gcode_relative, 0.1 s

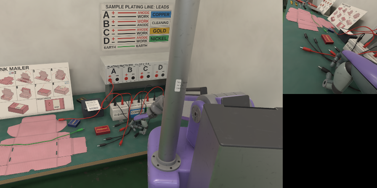R 474 258 13, -21 7 -97, 47 88 -4, 5, tips 17 31 104, 18 65 105, 6 36 86, -8 31 78, -18 32 70. Base. Camera -589 265 819, 88 -1 -47, 2 -100 5

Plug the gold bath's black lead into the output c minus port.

G91 G1 X-0.7 Y0.2 Z-3.8 A0.0 B0.0 C0.0 S5.2
